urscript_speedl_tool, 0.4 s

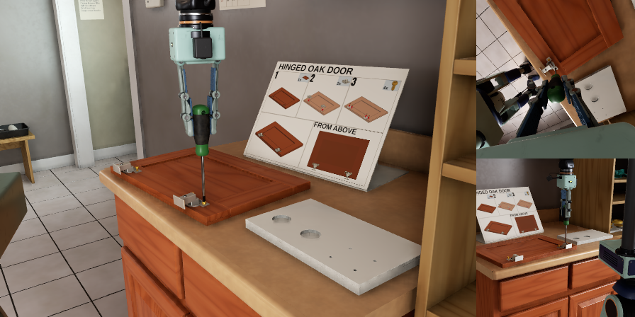R -79 187 859, -1 100 -2, 95 1 31, 32. Base. Camera 378, -1 29 96, 100 3 0

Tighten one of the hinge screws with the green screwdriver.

speedl(in_tool([0.000, -0.003, -0.015, 0.00, -0.02, -1.58]), a=5)
rq_move(213)
set_base([0.000, 0.000, 0.000])
